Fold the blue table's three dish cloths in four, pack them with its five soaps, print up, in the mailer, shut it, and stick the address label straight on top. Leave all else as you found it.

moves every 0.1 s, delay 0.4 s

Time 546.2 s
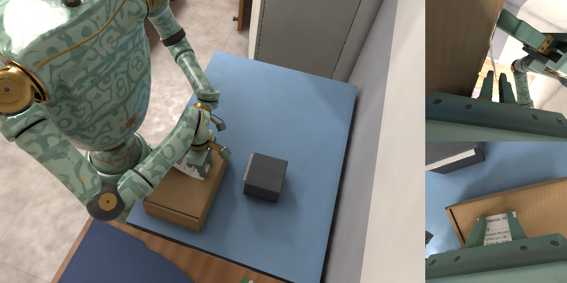C555 R493741391513599496466501406039e436693341 L474735405464500407512401496012e461720519

L503500508499500498500
L502500505
hold
hold
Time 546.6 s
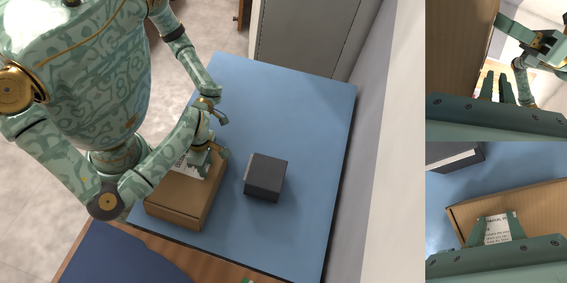C555 R493741391513599496466500406039e436693341 L476735411464500407506400498012e460718523

hold
hold
hold
L500500499
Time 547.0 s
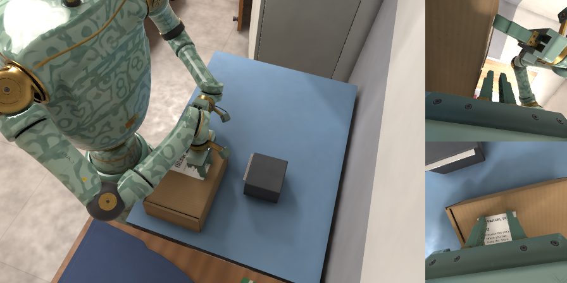C555 R493741391513599496466500406039e436693341 L477735413464500407505400499012e460718524

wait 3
L500500500
L500501500
L500502500
L500503500
L500503500
L500503500
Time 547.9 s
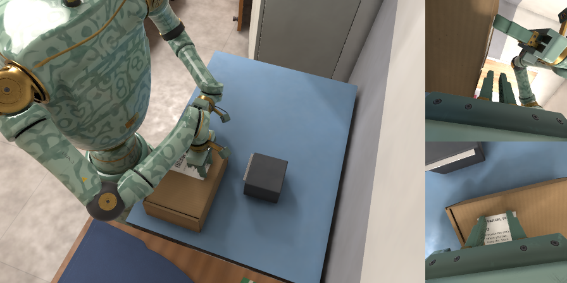C555 R493741391513599496466500406039e436693341 L477735413464500407505400499012e460718524

L500503500
L500503500
L500503500
L500503500
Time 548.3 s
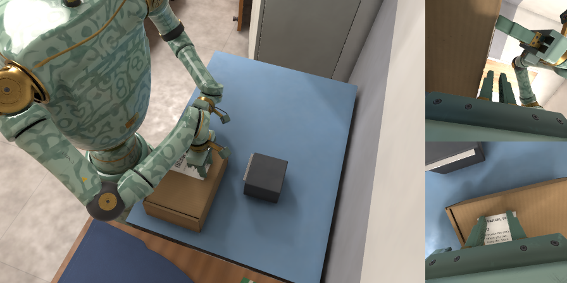C555 R493741391513599496466500406039e436693341 L477736413464499407505400499012e460718523

L500504500
L500505500
L500500500500500500500
hold
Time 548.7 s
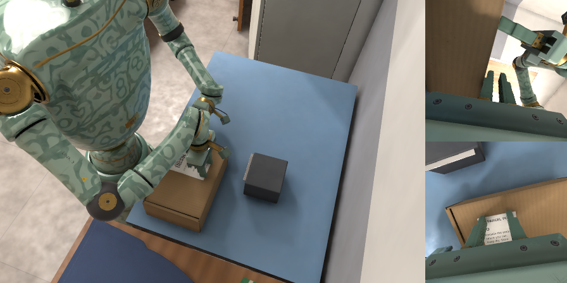C555 R493741391513599496466500406039e436693341 L477737412464499407505400499011e460719523

hold
L500500500
hold
hold
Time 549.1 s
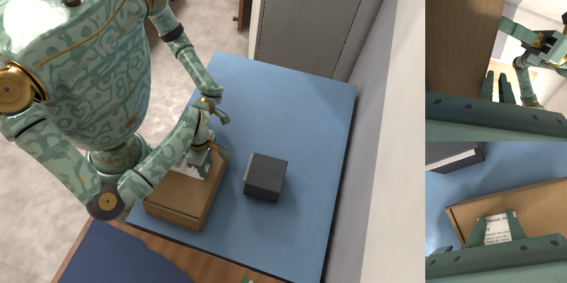C555 R493741391513599496466500406039e436693341 L477737413464499407505400499012e459719523

hold
L500501500
hold
hold
L500502500
hold
hold
L500501499
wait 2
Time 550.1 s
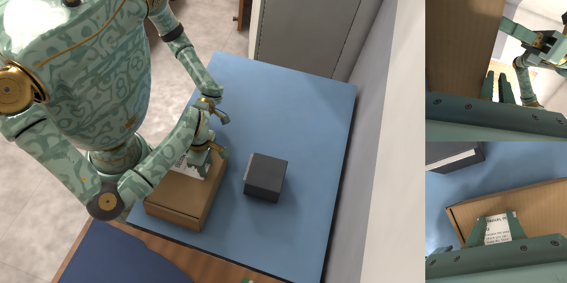C555 R493741391513599496466500406039e436693341 L477738413464499407505400499011e459719523

R499502500 L500501500
R497502501500500502500
R494503502500500503500
R491503503501500505500
R488503504502500506500 L500502500
R487503504501500506500
R487503504501500505500
R487503505501499504500
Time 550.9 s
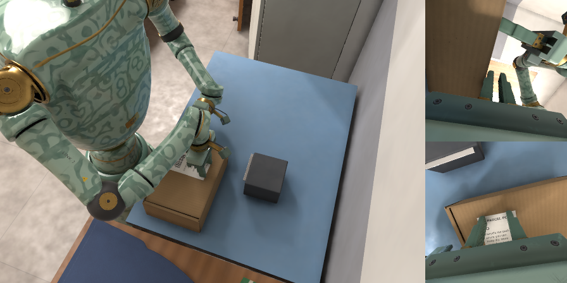C555 R492741391511599496465500406039e436692341 L477738413464499407505400499011e459719523

R487503505 L500501500
R488503504
R488503504
R487503504500500502500
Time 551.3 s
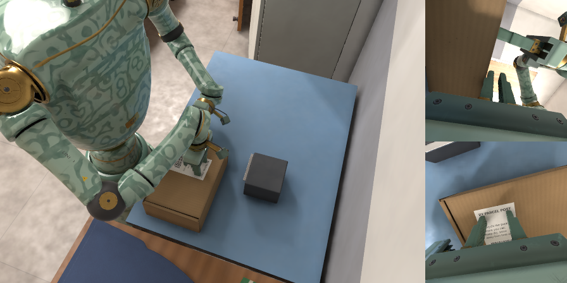C555 R488741393504600498465500406039e436692340 L477738413464499407505400499011e459719523

R487502505
R488502505500499502500
R488502504
R488502504500499502500
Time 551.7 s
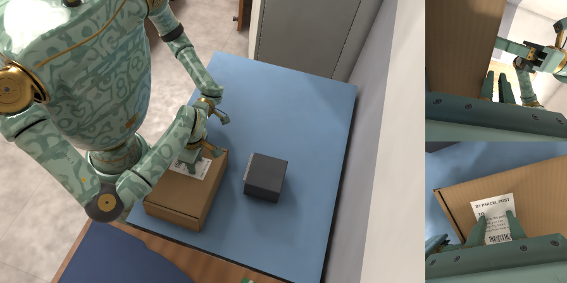C555 R484741394504600499465500406039e436692339 L477738413464499407505400499011e459719523

R488502504
R488502504
R488502504
R488502504500499502500
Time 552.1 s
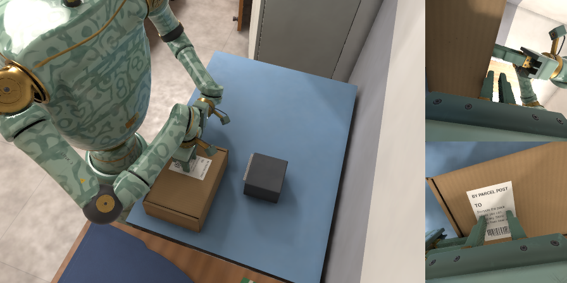C555 R479741396502600499465500406039e435692338 L477738413464499407505400499011e459719523

R488502505
R490502504500500502500
R492502503
hold
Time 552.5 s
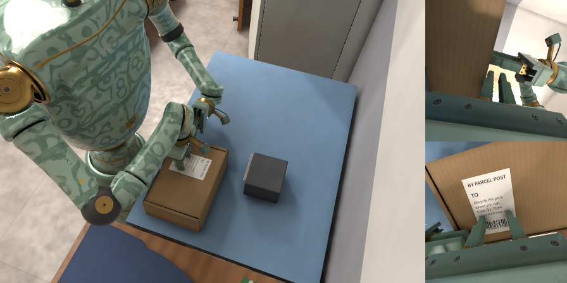C555 R475741397502600499465500406039e434692337 L477738413464499407505400499011e459719523

hold
hold
R498501500
R497500501500499502500
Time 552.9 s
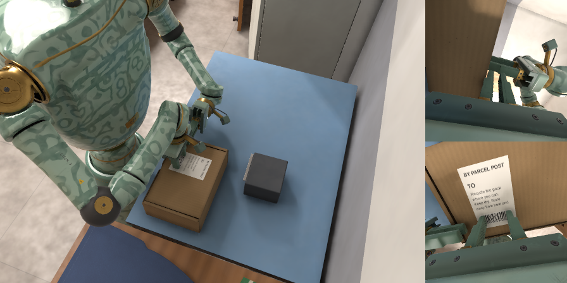C555 R472742399501600500465500406039e434692337 L477738413464499407505400499011e459719523

R497499501
R498498501500499501500
R498497500
R499497500
hold
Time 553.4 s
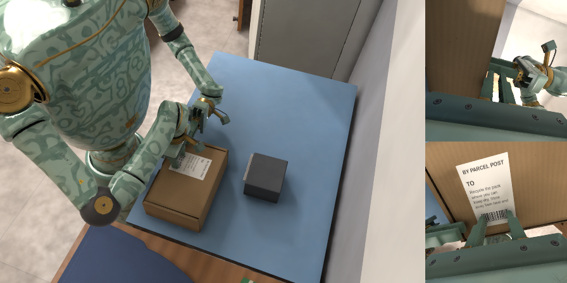C555 R471742399500600500465500406039e434692337 L477738413464499407505400499011e459719523

hold
hold
R500500500500499500470
hold
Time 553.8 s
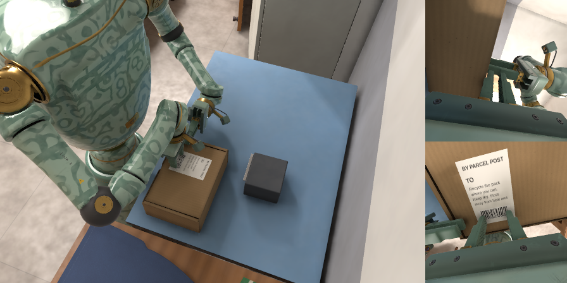C555 R470741399499600500466499406039e434691337 L477738413464499407505400499011e459719523

hold
hold
hold
hold
hold
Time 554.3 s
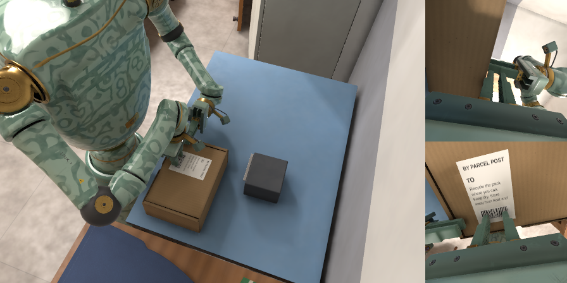C555 R470741399499600500467499406011e434691337 L477738413464499407505400499011e459719523

hold
hold
R499501500
R499503500
R500503500
R500503500
R500503500
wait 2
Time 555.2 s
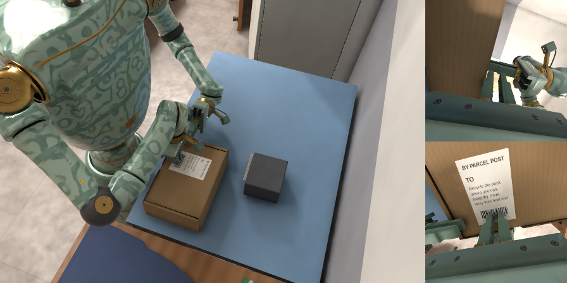C555 R470741399499600500467499406009e434691337 L477738413464499407505400499011e459719523

L500502499
R500502500
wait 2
R501502500 L500501500
R503502499
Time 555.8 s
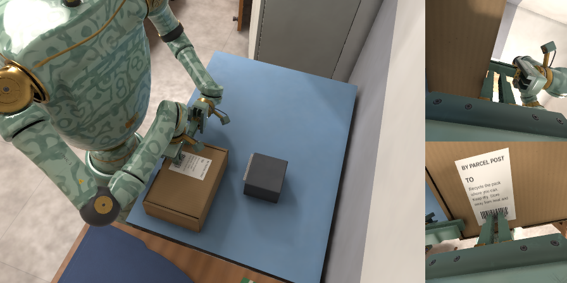C555 R470742399499600500467500406009e434692337 L477738413464499407505400499011e459719523

R505503498
R508502497
R511502495500501500500
R512502495 L500502500
R511503496
R510503496
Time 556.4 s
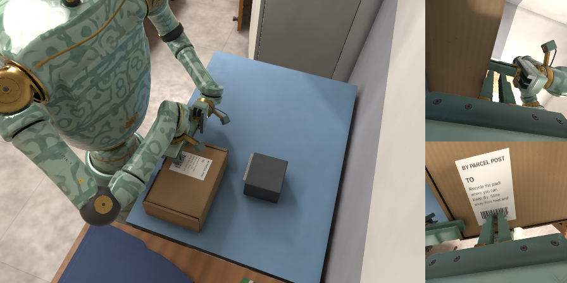C555 R471742399499600500467500406009e434692337 L477738413464499407505400499011e459719523

R510503495
R511502495
R511503495
R511503495
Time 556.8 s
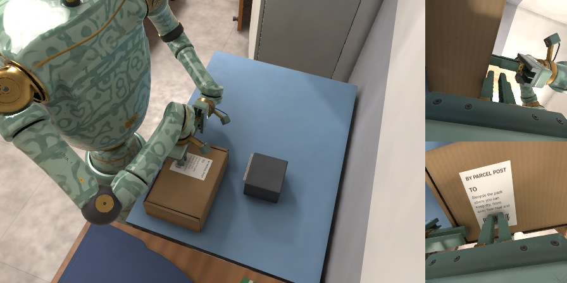C555 R474741398498600501467500406009e435691338 L477738413464499407505400499011e459719523

R510503495
R510503495499501499500
R510503495
R510503495
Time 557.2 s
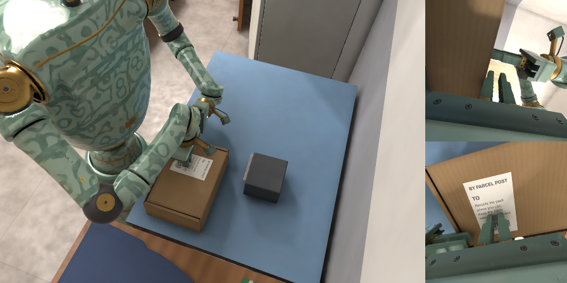C555 R478741396498600501467500406009e436691338 L477738413464499407505400499011e459719523

R511503495
R512503495
R512503495
R511502495
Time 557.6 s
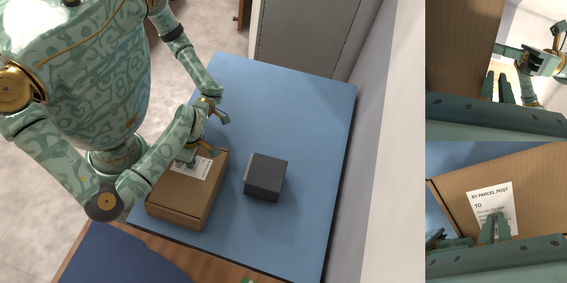C555 R481741395499600500466500406009e436690339 L477738413464499407505400499011e459719523

R511502495
R510502495
R510502496
R511503496500501499500
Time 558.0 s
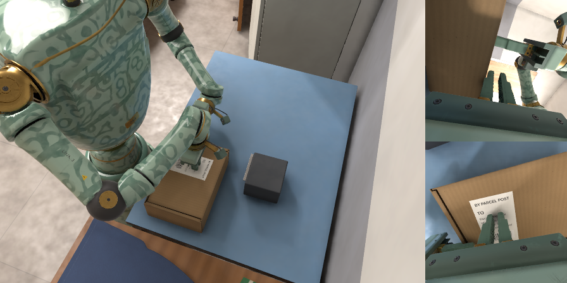C555 R485741394499600500466500406009e438690339 L477738413464499407505400499011e459719523

R510503496
R508503496
R506503497
hold
